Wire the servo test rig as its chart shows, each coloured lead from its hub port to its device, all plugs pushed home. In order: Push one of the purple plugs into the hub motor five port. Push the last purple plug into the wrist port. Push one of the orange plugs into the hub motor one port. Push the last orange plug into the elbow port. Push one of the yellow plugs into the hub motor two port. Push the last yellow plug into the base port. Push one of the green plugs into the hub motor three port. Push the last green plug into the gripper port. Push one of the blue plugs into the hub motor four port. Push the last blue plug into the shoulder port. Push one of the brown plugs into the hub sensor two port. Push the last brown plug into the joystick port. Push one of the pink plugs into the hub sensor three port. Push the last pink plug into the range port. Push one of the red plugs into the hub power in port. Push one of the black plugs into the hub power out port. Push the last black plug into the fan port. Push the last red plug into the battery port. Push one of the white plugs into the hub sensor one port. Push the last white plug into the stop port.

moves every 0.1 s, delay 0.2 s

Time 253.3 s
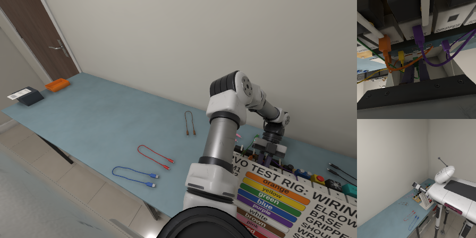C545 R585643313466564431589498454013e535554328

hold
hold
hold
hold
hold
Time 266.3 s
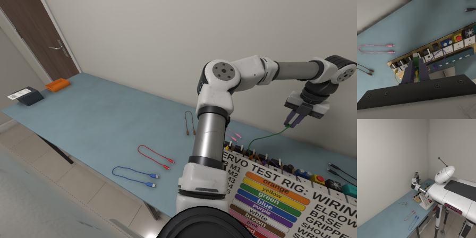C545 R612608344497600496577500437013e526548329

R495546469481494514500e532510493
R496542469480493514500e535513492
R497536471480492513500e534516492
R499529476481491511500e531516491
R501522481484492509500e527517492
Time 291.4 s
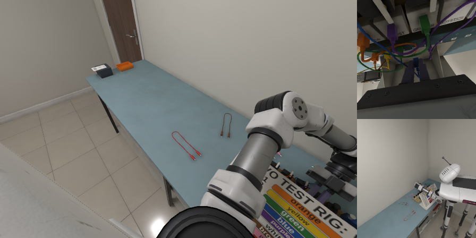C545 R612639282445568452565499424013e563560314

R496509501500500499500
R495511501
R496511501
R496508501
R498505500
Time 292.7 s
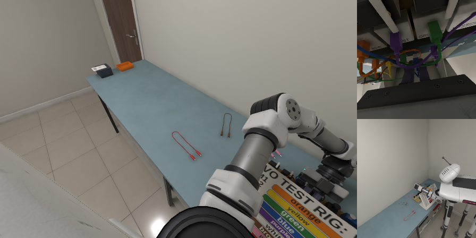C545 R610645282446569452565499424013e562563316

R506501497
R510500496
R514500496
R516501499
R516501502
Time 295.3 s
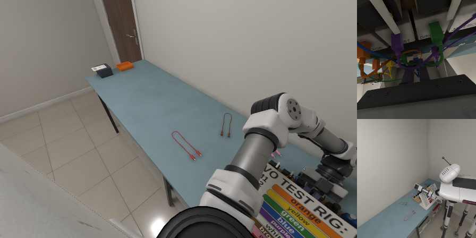C545 R609646282446569452565499424013e562562316

R507500497
R507500498
R504500499
R502500500
R501501500
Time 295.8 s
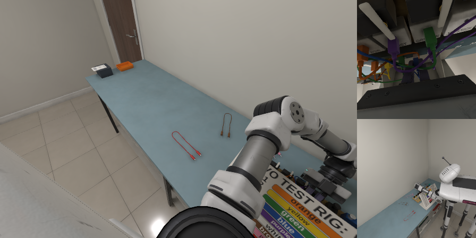C545 R612646282445569452565499424013e564564314

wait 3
R498499500
R495498500
R492499500
R490500499
R493502498
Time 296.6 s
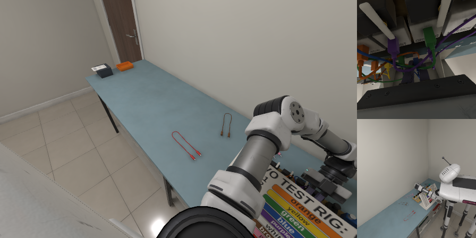C545 R611646282446569452565499424013e564563315

R498503497
R503503495
R506501493
R508500492
R508500493
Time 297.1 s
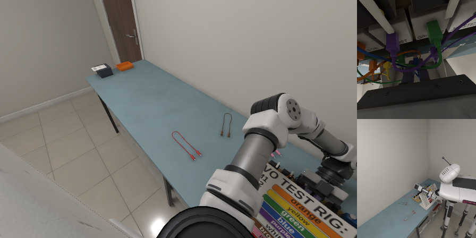C545 R609646281446569452565499424013e562563315

R507500498
R506500503
R505500507
R504500508
R500500507
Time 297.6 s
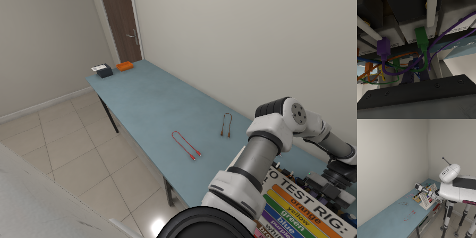C545 R613646279446569452565499424013e565564314

R497500505
R495500503
R496500501
R498501500
R499502500
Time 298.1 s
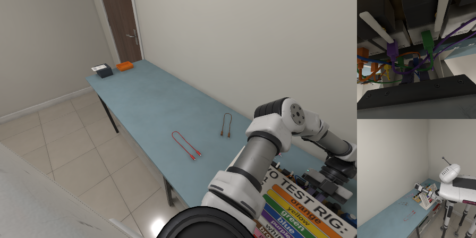C545 R613646282446569452565499424013e565565314

R500503500
R500504500
hold
hold
hold
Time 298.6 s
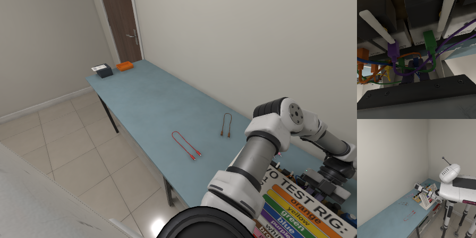C545 R612647282446569452565499424013e564565314

R499504500
R499506500
R499509500501500499500
R499509500
R499511500
R499513500
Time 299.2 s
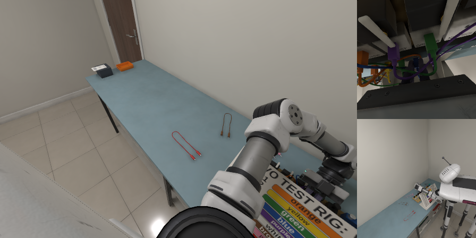C545 R612648282446569452565499424013e565566315

R499513500
R499514500
hold
hold
R499507500
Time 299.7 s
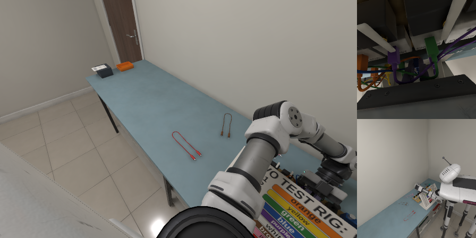C545 R613650282446569452565499424013e566568315

R499502500501500499500
R499499500
R499498500500500500500
R500501500
R500504500
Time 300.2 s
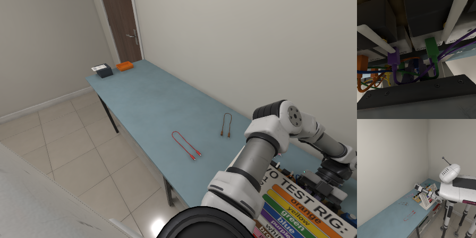C545 R612650282446569452565499424013e565567315

R500503500
R500500500500500500510
R499500500500500500509
hold
hold
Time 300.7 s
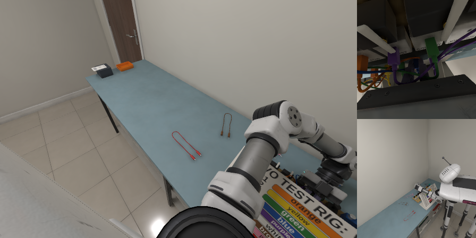C545 R612650282446569452565498424013e565567315

R501500500
hold
hold
hold
hold
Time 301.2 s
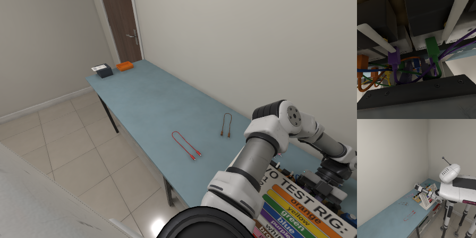C545 R612650282446569452565498424022e565567315

hold
R501497502
R504493503
R507484506
R510475509501500499500e503486495
R515465513504500496500
R519459516507500492504
R524457520513500485500e487468501
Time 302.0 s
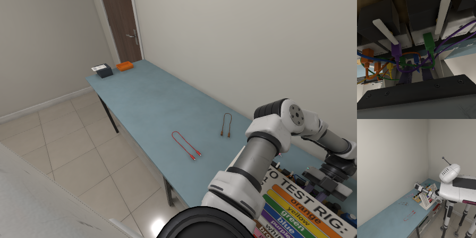C545 R615644284446569452565498424022e565564314

R527460523519501479500e477472508
R530470527523502473500e472481514
R532481530525504470500e470491517
R533493533525506467500e469496518
R533501533525508467500e470502518
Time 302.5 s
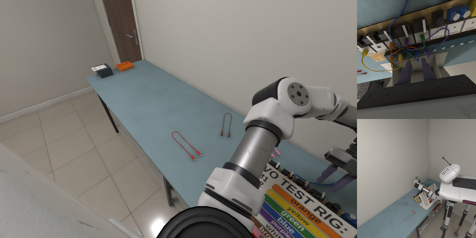C545 R627625294469591473564499423026e558551315

R529506530522508469500e473501515
R525507525519508473500e478500511
R517507518514506481500e484502508
R510505511509504488500e490507507
R505504505504502494500e494509506
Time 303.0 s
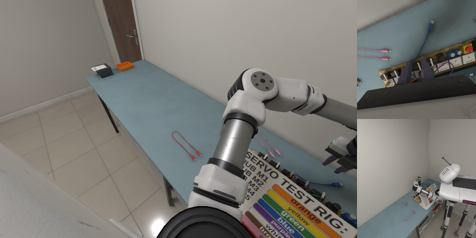C545 R642624309520597512554499416026e544550323

R502502503e496509505
R501501501501500499500e499505502
hold
R500501499500500500500
hold
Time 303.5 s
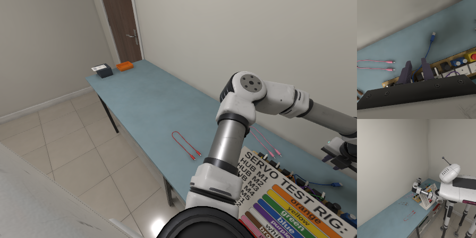C545 R645626313532593519551500414026e541554326

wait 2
R501501501
R507505503502500497500
R517512506505500493500e509500496
R528519507508501488500e515499493
R537524507510504485500e520499490
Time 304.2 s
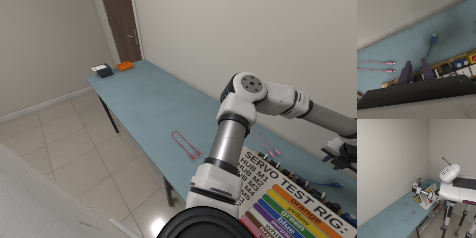C545 R647627313535592520551500414026e542554326

R541527502510508483500e523500488
R540529494508513483500e525499486
R534529485506517485500e524500486
R524529480504520489500e521498486
R515528478502520493500e517499488
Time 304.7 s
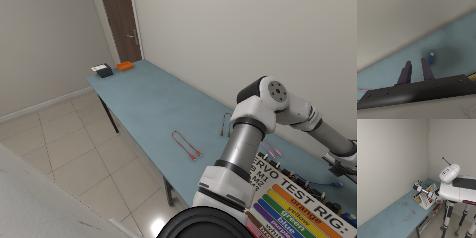C545 R665640313559576526540500408026e552554320

R507524481500517497500e514499490
R501517486500511499500e508500494
R499508494500505500500e504500497
Re501500499
hold
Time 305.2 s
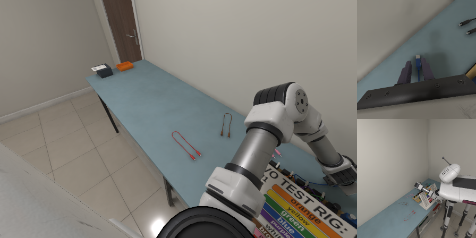C545 R670652305571570511515500401026e560554315

hold
hold
R500503500
R501507500
R502512500e497521509
R503514501499500499500e496526511
